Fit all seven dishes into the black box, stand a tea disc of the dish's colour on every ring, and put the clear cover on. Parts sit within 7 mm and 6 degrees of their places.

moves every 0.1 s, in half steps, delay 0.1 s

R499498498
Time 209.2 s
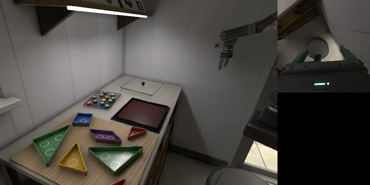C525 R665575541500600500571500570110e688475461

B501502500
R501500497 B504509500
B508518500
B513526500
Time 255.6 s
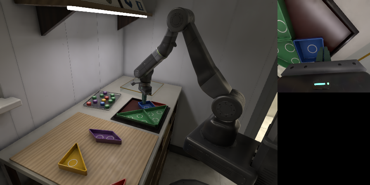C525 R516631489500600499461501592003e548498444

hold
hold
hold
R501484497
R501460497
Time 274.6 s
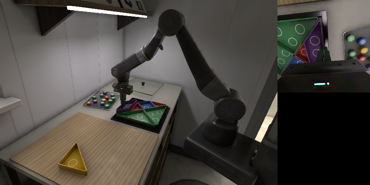C525 R482624470500600499407500538003e535501430

R504508499
R504508499
R501506497
R501506497
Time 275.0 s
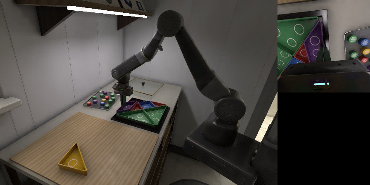C525 R482626469500600500407500538003e534502430

R501508497
R501508497
R501506497
R501506497
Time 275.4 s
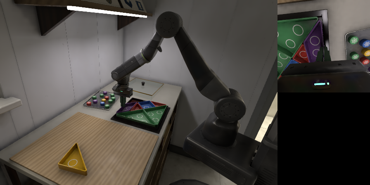C525 R482628469500600500407500538003e533503430

R502504499
hold
hold
R502500499500500500513
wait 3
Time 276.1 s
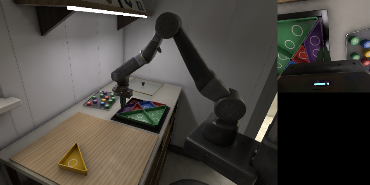C525 R482629469501600500408501538003e533504430

hold
hold
R502494499
R502472499
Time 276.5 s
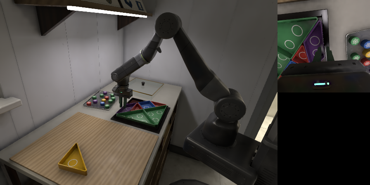C525 R482629469501600500408501538016e533504430

R501450496
R488436470500498500500
R473436440
R460454415500496500500
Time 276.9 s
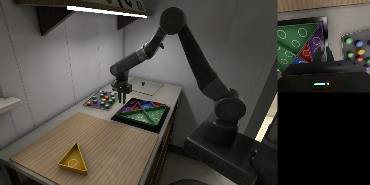C525 R478617462501600500407501537016e537498424

R453478402
R449494397500496500500
R449498395498494501500
R449498395498494501500
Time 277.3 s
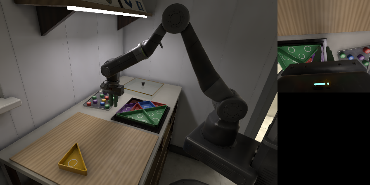C525 R467614440501600500406501534016e534498413

R451498396500496500500
R451498396501496502500
R449498395499496503500
R449500395498494501500
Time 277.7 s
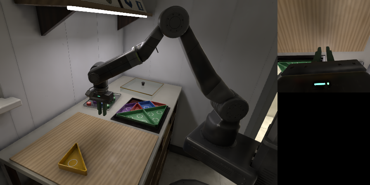C525 R456614416500600500405500531016e529501401

R449498397
R451498396500496500500
R451498396501494502500
R449498397499494503500
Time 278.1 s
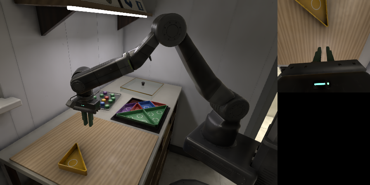C525 R445614393500600501404500527016e524508389

R449498397498496501500
R452502398498496501500
R456510405
R468518433500498500500
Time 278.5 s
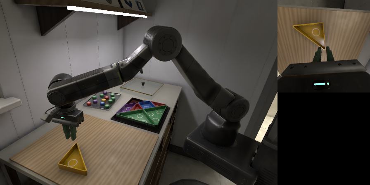C525 R434615371500600500403500524016e518518377

R482524462
R492520484
R499512496499500503500
R503506501
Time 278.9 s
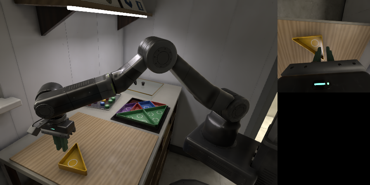C525 R431620366500600500403500523016e516523374

R503504501
hold
hold
hold
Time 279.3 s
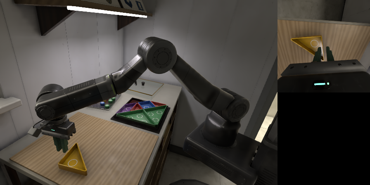C525 R431621366500600500403500523016e515524374

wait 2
R504498501
hold
R503498501
hold
R503498501
R504500501
R506516498
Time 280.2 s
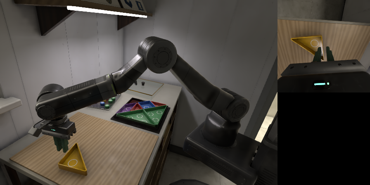C525 R431621366500600500403500523016e516523374

R509534497500502500500
R508538497
R504528499
R502514499
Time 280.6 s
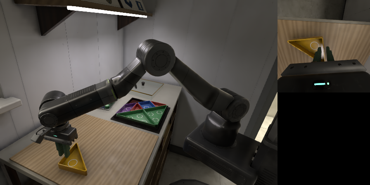C525 R432628365500600500403500524016e514526374

hold
hold
hold
R503498501500500500484
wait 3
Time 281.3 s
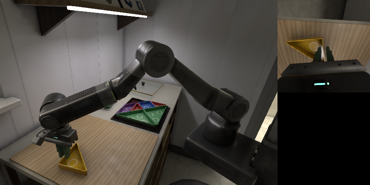C525 R432629365500600500403500524009e514527374

hold
hold
R502486499
R502460499
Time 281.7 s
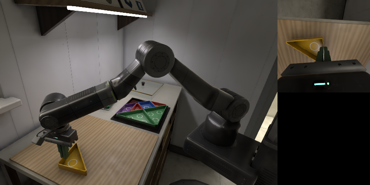C525 R432628365500600500403500524003e514526374

R511436513500504500500
R525424540500512500500
R541436568500520500500
R552462590500530500500
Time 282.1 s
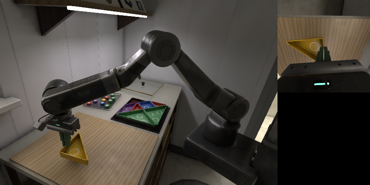C525 R435616371500600500405500530003e518519376

R558486600499536498500
R560494604499540498500
R560496604500540500500
R562498604502540499500
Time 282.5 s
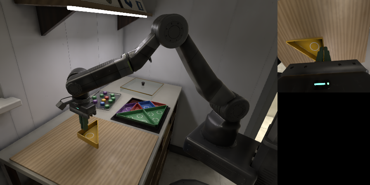C525 R449613396499600499419500558003e527504391

R562498604501540497500
R560496604499540498500
R560496606500540500500
R562498605500540500500
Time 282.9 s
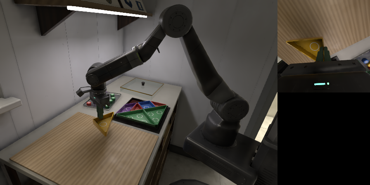C525 R460613417500600499437500578003e532499399

R562498604500538500500
R559498602502538499500
R560496604502540499500
R560496604499540498500
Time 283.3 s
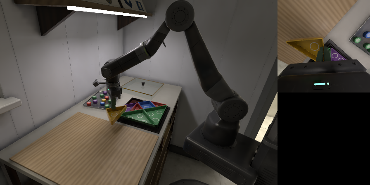C525 R474613443500600500467500594003e538494414

R560498604500540500500
R560498604500540500500
R562498604500540500500
R562498604500540500500
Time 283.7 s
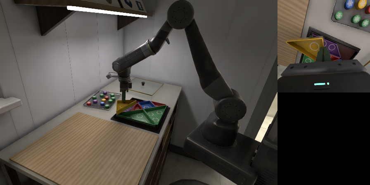C525 R486613466500600499497501600003e543493426

R562498604502540499500
R559498602501538497500
R558500600499536498500
R558506599500532500500
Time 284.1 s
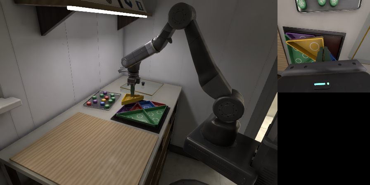C525 R499614489500600500526500596003e547495438

R547516581501524502500
R530528551500514500500
R515528524
R507520508
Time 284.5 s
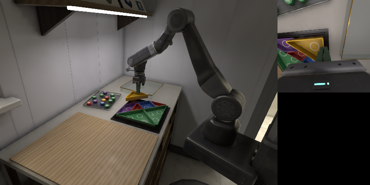C525 R506619502501600499538500593003e548499447

R503508501
R501504497
hold
hold
